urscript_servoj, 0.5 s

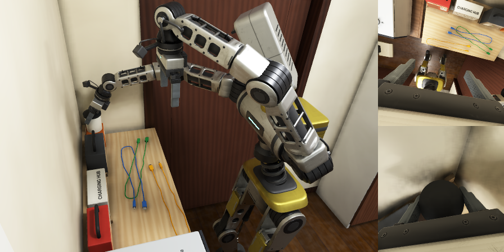R joints 97 48 -117 45 98 -50 20, 641 -516 1006, 47 -18 -87, -36 -93 0, 80. L joints 148 -6 -121 47 154 -109 47, 404 -14 1368, 0 0 -100, 0 -100 0, 110. Torso joints 470. Base. Camera 598 716 1777, -27 -77 -57, -95 30 5
servoj([1.6890, 0.8322, -2.0345, 0.7864, 1.7169, -0.8655, 0.3565]) # right
rq_move(70) # right
servoj([2.5846, -0.0978, -2.1124, 0.8267, 2.6933, -1.8956, 0.8209]) # left
rq_move(0) # left
set_torso([0.470])
set_base([0.000, 0.000, 0.0000])

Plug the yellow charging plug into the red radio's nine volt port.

servoj([1.7083, 0.8386, -2.0316, 0.8021, 1.7060, -0.8835, 0.3649]) # right
rq_move(29) # right
servoj([2.5868, -0.0950, -2.1119, 0.8324, 2.6937, -1.8933, 0.8222]) # left
